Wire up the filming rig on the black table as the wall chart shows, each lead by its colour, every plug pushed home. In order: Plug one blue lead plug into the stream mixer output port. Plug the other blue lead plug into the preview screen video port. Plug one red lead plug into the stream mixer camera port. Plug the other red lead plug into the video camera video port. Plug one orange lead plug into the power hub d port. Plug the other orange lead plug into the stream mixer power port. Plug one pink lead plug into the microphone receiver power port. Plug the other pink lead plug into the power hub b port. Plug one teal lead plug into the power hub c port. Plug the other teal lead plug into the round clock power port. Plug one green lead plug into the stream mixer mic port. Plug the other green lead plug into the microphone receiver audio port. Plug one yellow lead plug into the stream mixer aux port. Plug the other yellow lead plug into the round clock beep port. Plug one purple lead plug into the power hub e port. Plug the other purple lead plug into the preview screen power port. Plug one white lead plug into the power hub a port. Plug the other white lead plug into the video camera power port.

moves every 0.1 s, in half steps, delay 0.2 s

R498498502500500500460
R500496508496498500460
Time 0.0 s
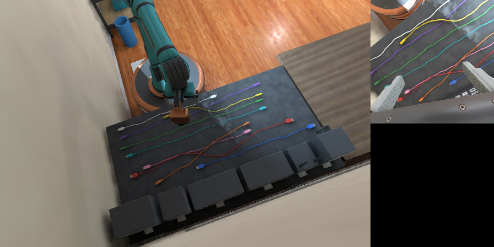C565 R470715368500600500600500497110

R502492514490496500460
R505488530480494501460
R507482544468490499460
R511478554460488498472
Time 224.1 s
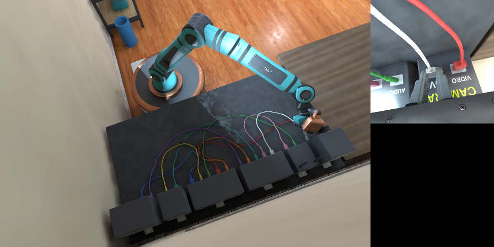C565 R618770340525565428595500533025

hold
R494482508
R491464519498502500500
R478444527
R462436532
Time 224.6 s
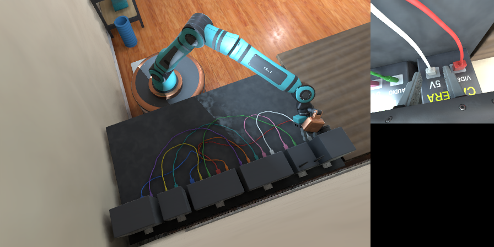C565 R618769341525565428595500533040

R432442531
R406454531
R386458528
R378454529
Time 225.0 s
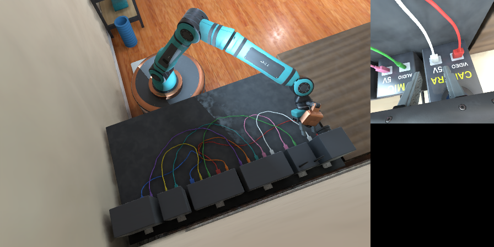C565 R611760346524564427595500532040

R376444529
R376438529
R376436529500500500500
R374438529
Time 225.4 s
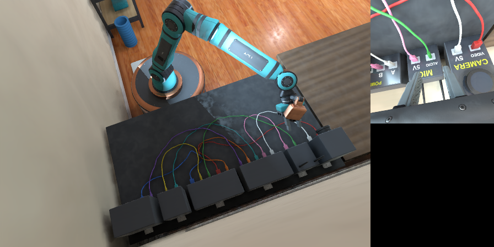C565 R591753350524564427595500532040

R374438533
R374438533
R374436532
R374438532
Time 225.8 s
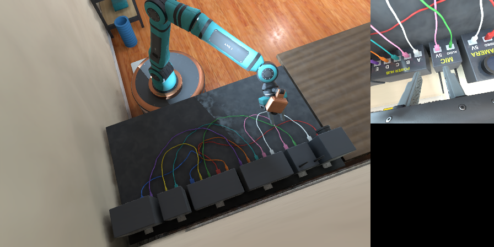C565 R570743355525564427595500532040

R374438532
R374438532
R374436534
R372438535
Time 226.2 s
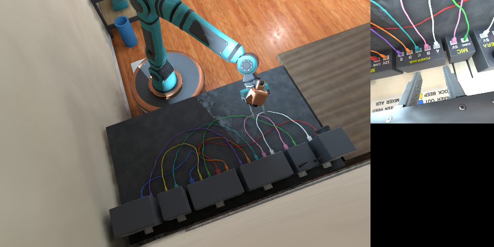C565 R550733360525564427595500532040

R374436534
R374438534
R382440532
R392446529
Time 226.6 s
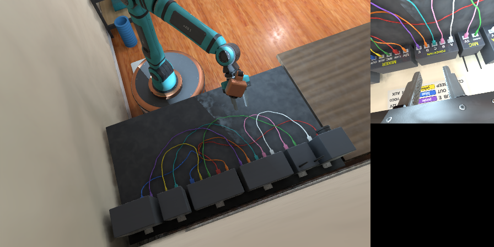C565 R529723365525564427595500532040

R413458522
R439470516
R463482510
hold
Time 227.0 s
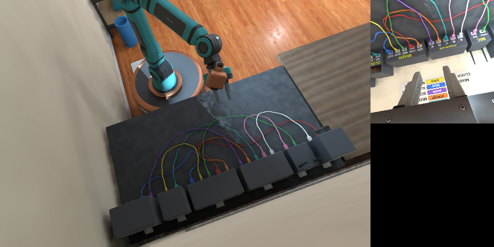C565 R512714370525564427595500532040

hold
hold
hold
E512500
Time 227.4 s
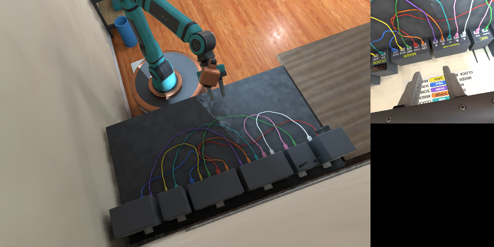C565 R509713370524564427595500532040

E539500
E571500
E595500
E599500
E581500
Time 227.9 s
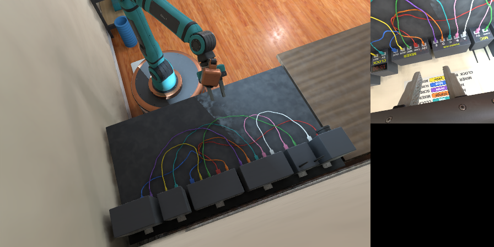C565 R509713370524564427595500532040

hold
hold
hold
hold
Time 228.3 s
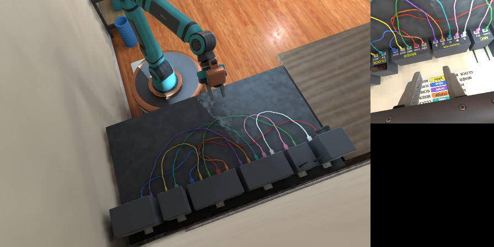C565 R509713370524564427595500532040

hold
hold
hold
hold
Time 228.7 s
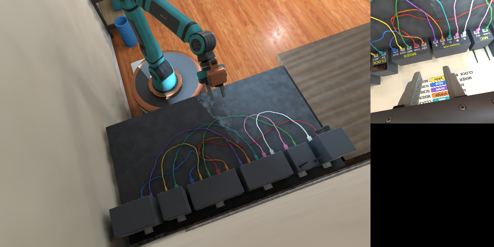C565 R509713370524564427595500532040

hold
hold
hold
hold
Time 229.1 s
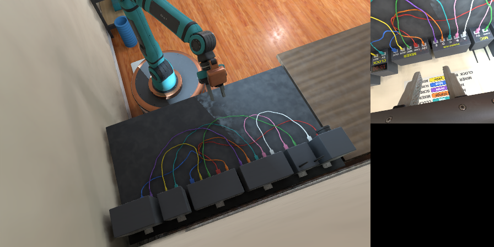C565 R509713370524564427595500532040

hold
hold
hold
hold
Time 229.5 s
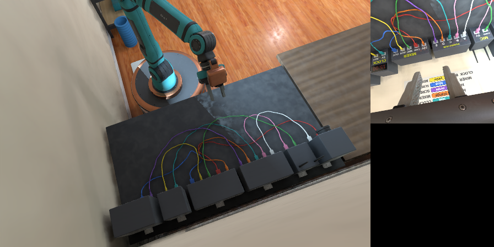C565 R509713370524564427595500532040

done
